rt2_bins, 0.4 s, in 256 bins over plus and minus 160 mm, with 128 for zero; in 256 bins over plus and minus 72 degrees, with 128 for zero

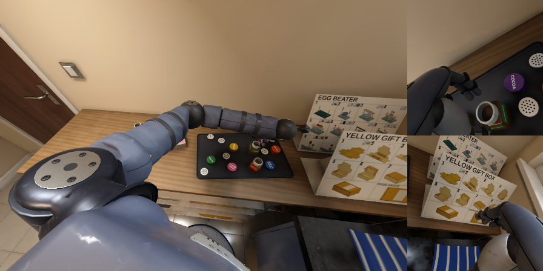R 378 -380 370, 0 0 -100, 100 0 0, 96, tips 15 -12 123, 21 106 124, 4 106 125, -13 107 122, -28 104 102. L 597 43 108, 0 0 -100, -77 -64 0, 47, tips 15 -15 125, 24 -78 126, 6 -78 125, -10 -41 66, -22 -39 59. Base. Head 34 50. Camera 114 42 634, 53 35 -77, 55 -83 0

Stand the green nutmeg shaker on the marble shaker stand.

0 128 128 128 128 128 128 0 128 128 128 128 128 128 128 128 128 128 128 128 128 128 128 128 128 117 128 128 128 128 128 128 128 128 128 128 128 128 128 128 128 128 128 128 128 128 128 128 128 128
